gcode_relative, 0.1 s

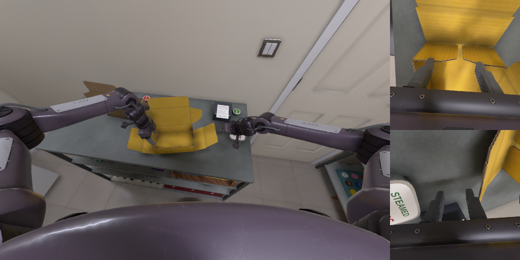R 558 -168 74, 45 36 -82, -6 93 38, 35. L 516 225 85, -1 -14 -99, 100 6 -2, 68. Base. Head -1 55. Camera 128 -2 708, 57 -1 -82, -1 -100 0

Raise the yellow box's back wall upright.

T1 G91 G1 X1.1 Y10.3 Z-1.3
T2 G91 G1 X0.8 Y-0.2 Z0.1 A0.0 B0.0 C0.0 S60.0
